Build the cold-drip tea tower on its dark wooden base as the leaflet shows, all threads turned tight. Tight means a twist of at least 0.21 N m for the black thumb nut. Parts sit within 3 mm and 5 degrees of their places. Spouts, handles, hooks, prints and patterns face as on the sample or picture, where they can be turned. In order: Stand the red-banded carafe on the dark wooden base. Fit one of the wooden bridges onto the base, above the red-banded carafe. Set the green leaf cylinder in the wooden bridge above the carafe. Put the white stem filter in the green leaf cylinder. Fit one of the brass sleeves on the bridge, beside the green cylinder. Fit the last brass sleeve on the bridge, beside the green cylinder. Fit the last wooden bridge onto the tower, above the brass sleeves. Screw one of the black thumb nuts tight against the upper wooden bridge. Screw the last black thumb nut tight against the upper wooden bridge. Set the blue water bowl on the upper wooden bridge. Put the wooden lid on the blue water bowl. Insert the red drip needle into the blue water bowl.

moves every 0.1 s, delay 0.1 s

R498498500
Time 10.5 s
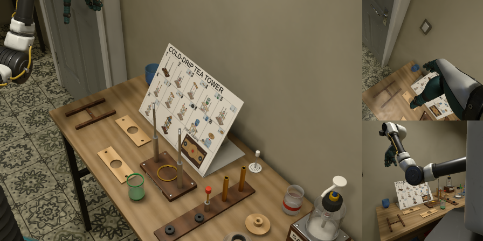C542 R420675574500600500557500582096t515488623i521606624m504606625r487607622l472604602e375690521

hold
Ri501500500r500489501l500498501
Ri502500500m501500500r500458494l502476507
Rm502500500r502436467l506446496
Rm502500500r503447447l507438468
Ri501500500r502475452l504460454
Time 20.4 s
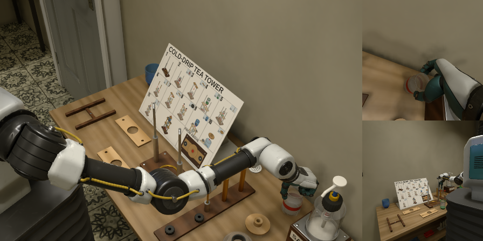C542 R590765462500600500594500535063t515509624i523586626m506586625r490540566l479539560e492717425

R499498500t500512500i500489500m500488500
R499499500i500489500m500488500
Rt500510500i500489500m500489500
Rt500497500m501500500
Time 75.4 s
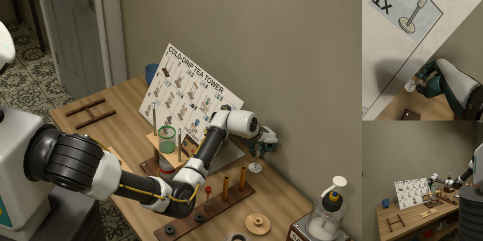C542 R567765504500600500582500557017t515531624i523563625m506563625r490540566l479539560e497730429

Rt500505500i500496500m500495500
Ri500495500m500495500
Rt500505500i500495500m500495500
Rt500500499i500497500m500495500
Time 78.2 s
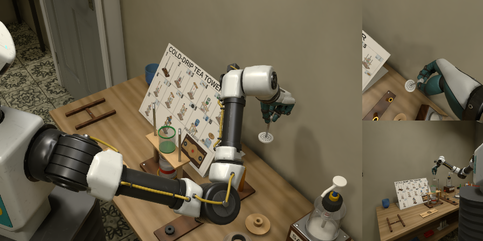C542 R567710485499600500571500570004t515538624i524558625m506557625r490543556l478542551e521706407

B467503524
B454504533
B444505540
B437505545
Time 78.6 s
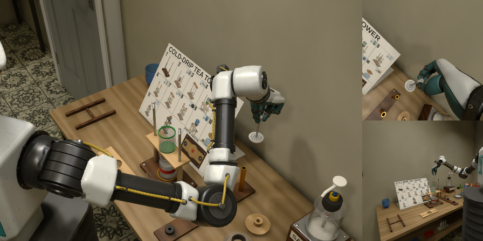C542 R555710484499600500566500575004t515538624i524558625m506557625r490543556l478542551e515705400

B434505548
B434505548
B438505545
B443504541
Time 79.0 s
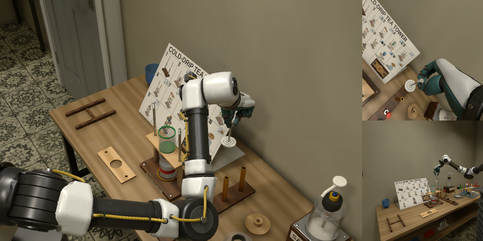C542 R534709479500600500555500583004t515538624i524558625m506557625r490543556l478542551e504706392

B454503534
B466503525
B479502515
hold
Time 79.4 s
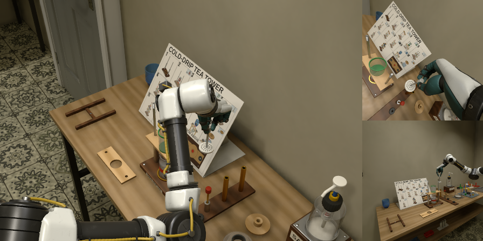C542 R520709473499600500547500588004t515538624i524558625m506557625r490543556l478542551e499706386

hold
hold
hold
hold
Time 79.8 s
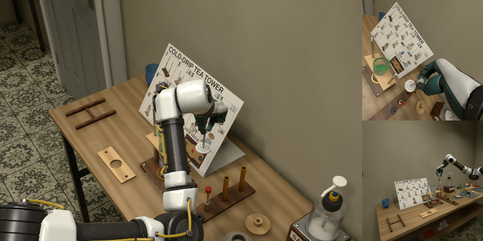C542 R520710475499600500547501588004t515538624i524558625m506557625r490543556l478542551e500706386

hold
hold
hold
hold
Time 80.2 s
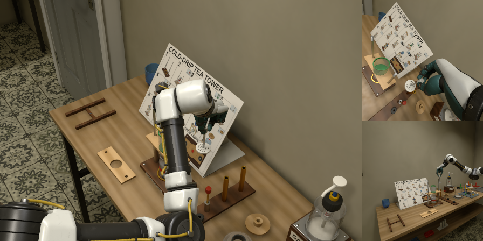C542 R520709474500600500547500588004t515538624i524558625m506557625r490543556l478542551e500706386

hold
hold
hold
hold
R496495505501496500500
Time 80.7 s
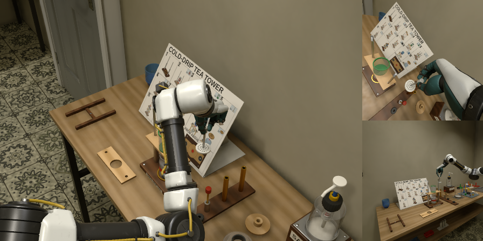C542 R520710474499600500547500588004t515538624i524558625m506557625r490543556l478542551e500706386

R494491511502492499500
R491487518504488499500
R488485523505485499500
R484484527505483499500
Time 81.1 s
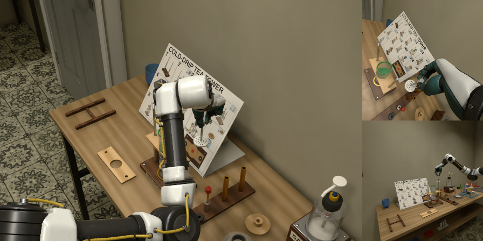C542 R517706481500600505533496594004t515538624i524558625m506557625r490543556l478542551e496707393

R480483528504482499500
R471482526502482499500
R462483522500482498500
R456488516499483498500
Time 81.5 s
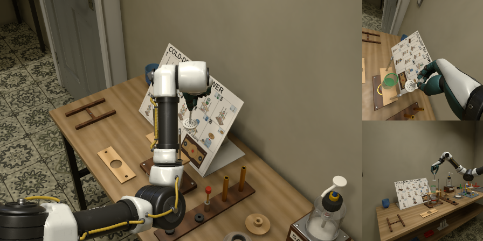C542 R504699493500600507504493600004t515538624i524558625m506557625r490543556l478542551e486706409

R458495509498486498500
R468508504498490499500
R480518501499494499500
R491524500
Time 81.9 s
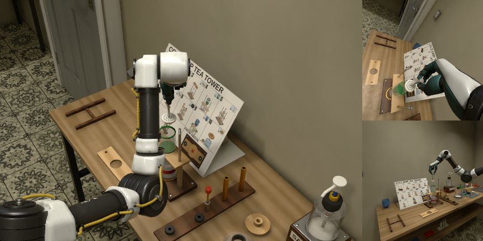C542 R492704495501600505491495600004t515538624i524558625m506557625r490543556l478542551e479710414

R497521499
R499511499
Ri497488496
R498498499500500500500
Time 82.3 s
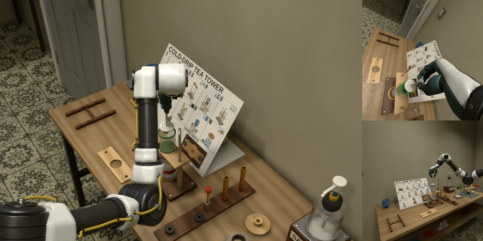C542 R492708495501600505491495600004t515538624i524557625m506557625r490543556l478542551e478713411

hold
hold
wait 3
R499500497500500501500
R499502496499500502500
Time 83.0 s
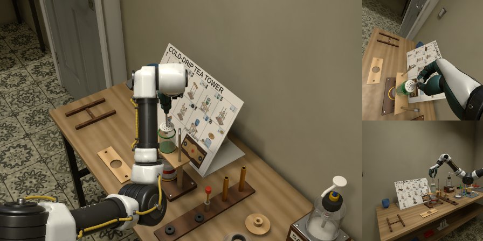C542 R492709495501600505491495600004t515538624i524557625m506556625r490543556l478542551e479713411

R500505496
R499506498
R499507498
R499505499
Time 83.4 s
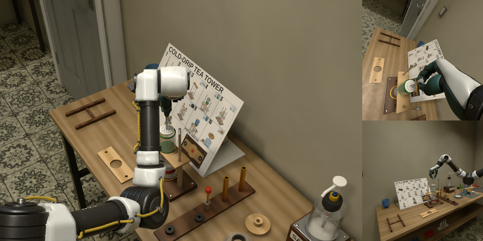C542 R492712494499600504491496600004t515538624i524557625m506556625r490543556l478542551e480714409

R499502499
hold
hold
hold
R499507499
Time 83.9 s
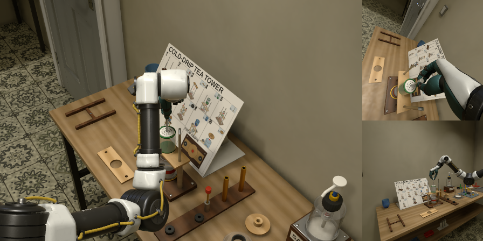C542 R492713494499600504491496600004t515538624i524557625m506556625r490543556l478542551e480715408

R499517499
R499527499
R499530499
R498526499
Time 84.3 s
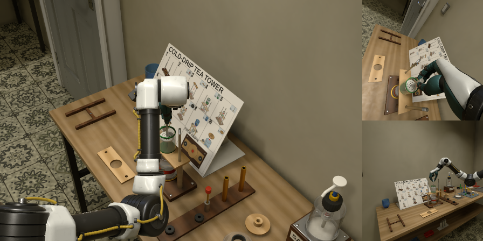C542 R492721494499600504491496600004t515538624i524557625m506556625r490543556l478542551e479719404

R498516499
R498507499
R499503499
hold
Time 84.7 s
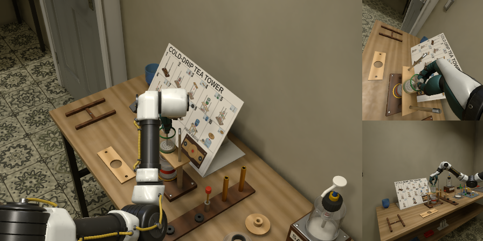C542 R492728494499600504492496600004t515538624i524557625m506556625r490543556l478542551e479721402

R499499499
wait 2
Rt501509497i499494497m500496498
R499497499t501500500i500499500m500499500
R499495499t500498500i500502500m500502500
R499492499t500496500i500504500m500504500
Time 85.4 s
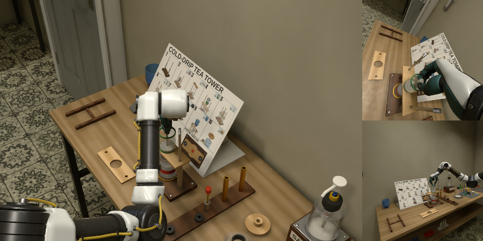C542 R492728494499600504491496600006t515536624i524558626m506557625r490543556l478542551e479721402

R498483499t500490500i500510500m500511500r500499502l500499501
R499473499t500483500i500514500m500519500r501497503l501497503
R505467501501502500500t500486500i500513500m500514500r500499505l501498505
R513468503500505501500t500492500r500499504
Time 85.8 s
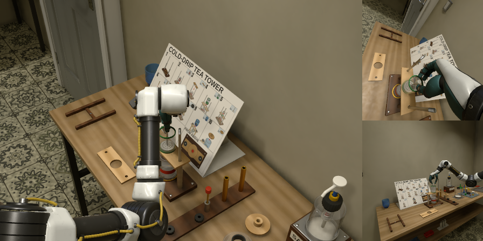C542 R492721494499600504492496600031t515524625i524570626m506571625r490541558l478540553e480718405

R528479504500510501500i500503500m501501500r499501505l500500502
R540492503500515501500r500499505l500500502
R549505496499518500500
R552512489498519500500r500499503
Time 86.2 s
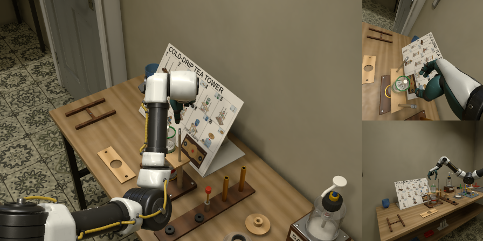C542 R505715496498600504508496600041t515519624i524575626m507575625r490541564l478539556e484711407

R552517484498520500500l501500502
R550519481499520499500r500500501
R549521480499520499500
R548522480498519499500l500500501
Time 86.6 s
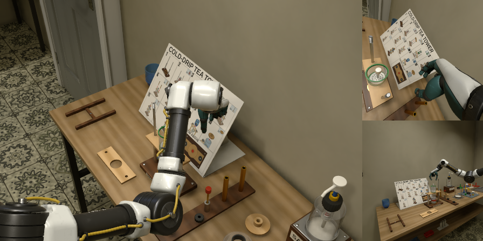C542 R527723489499600502535499594041t515519624i524575626m507575625r490540566l479539558e490710400

R546524480498519499500l500500501
R543527480499518499500
R536533481500515499500
R526537485500511499500
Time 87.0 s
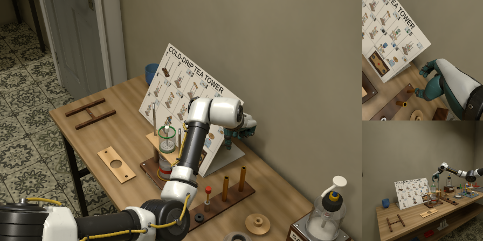C542 R546734482499600500558501581041t515519624i524575626m507575625r490540566l479539559e493710395

R514534491500506499500
R503526496
R498514498
R498504499
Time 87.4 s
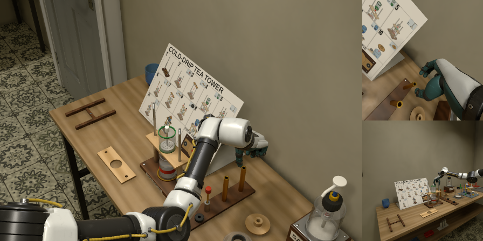C542 R552747478500600500564500577041t515519624i524575626m507575625r490540566l479539559e491713394

hold
R498498499
hold
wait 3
R499504499t500505500i500494500m500495500
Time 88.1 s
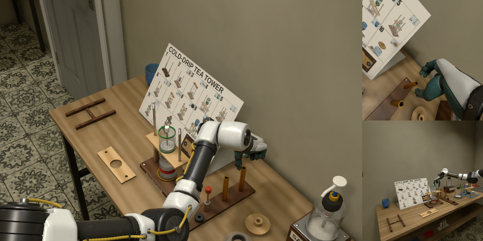C542 R552748479500600500564500577041t515519624i524575626m507575625r490540566l479539559e491713394

R499511500500501500500
R499517500t500505500m500495500
R499518499m500499500
R499516498t500509498i499496499m500496499r500500498l500500499
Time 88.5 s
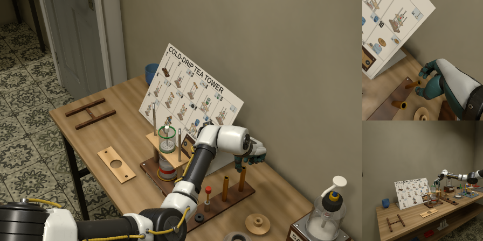C542 R552755479500600500565500576030t515524624i524569626m507569625r490540566l479539559e490715395

R498512499t500503500i500498500m500499500r500500499l501500500
R499505499t500499500i500501500r500500501
Ri500502501r500500501l500500501
Ri500501500
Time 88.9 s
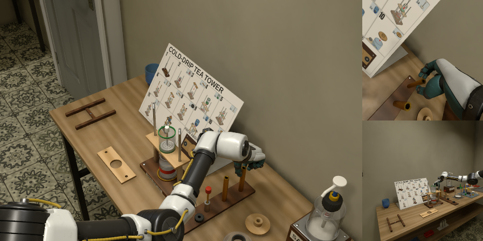C542 R552758479500600500565500576028t515525624i524568626m507568625r490540566l478539560e489716395

R498498499t500499500
Rt500505500i500494499m500495500
R498499499t500505500i500495500
R499499499i500495500
Rt500504500i500496500m500495500
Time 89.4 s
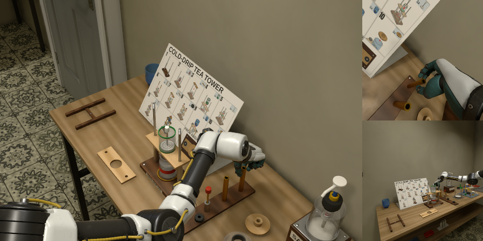C542 R552759479500600500565500576019t515530624i524563625m507564625r490540566l478539560e488716395

Ri500495500m500495500
Rt500504500i500495500m500495500
R498498498t500504500i500495500m500495500
Rt500504500i500495500m500495500
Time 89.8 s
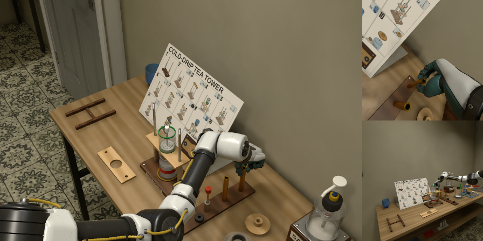C542 R552759479500600500565500576011t515533624i524558625m507559625r490540566l478539560e488716395

Rt500499500i500495500m499500500
Rt500507498i499497499m499497498r500500499l501500499
Rt501516494i498495497m499494496r500500497l501500497
Rt502519493i498494496m500492496
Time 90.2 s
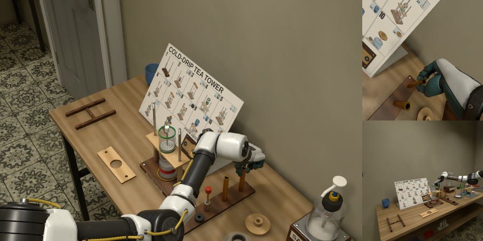C542 R552759479500600500565500576008t515534624i524556625m506557625r490540565l479539559e489716395

R499494499t501514496i499495498m500494498r500500497
R499484499t501512496i499494498m500494497r500500497l501500497
R499472499m500493497
R498463500t500513496r500500497
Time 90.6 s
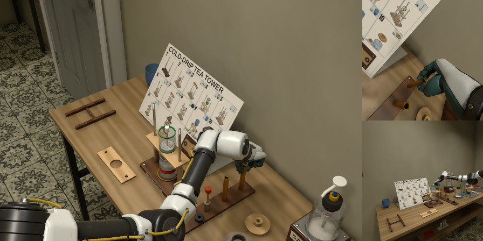C542 R552754479500600500565500576007t516535624i524557625m506558625r490540562l479539555e490715394

R496458501r500500497l500500498
R487453506t500515495i498492497m499492496l500500498
R478449511499500499500t500517494i498491497m499491496r500501497l500501498
R468450516t501518493l500501498
